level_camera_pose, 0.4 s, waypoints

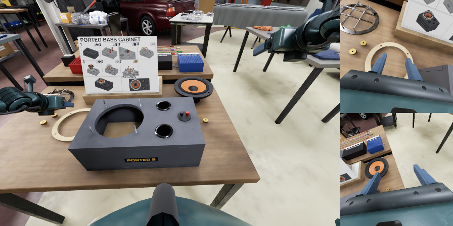R 326 156 451, 9 56 82, 99 1 -11, 90. L -469 390 473, -6 69 72, 100 -2 10, 52. Base. Head -2 43. Camera 534, 0 68 74, 100 0 0
R582539363509556582599501489090 L383598368494569572600498510052 B500500500 E500500

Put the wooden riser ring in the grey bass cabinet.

L356621373498570572600498505052
